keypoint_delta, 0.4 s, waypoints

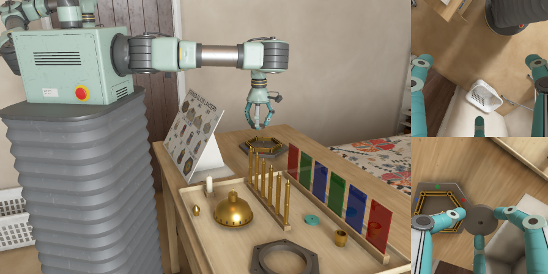R 195 425 1247, 0 100 -1, -96 0 -28, 49, tips 0 -32 146, 29 16 146, -28 16 147. L -484 169 1431, 0 100 -1, -3 -1 -100, 142, tips 0 82 147, 71 -41 147, -71 -41 147. Base. Camera 1371, -1 35 93, 100 4 0

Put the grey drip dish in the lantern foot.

R500499497485499496514500504t500507498i490496498m509496497 L500498496500501501500500501 B519506507
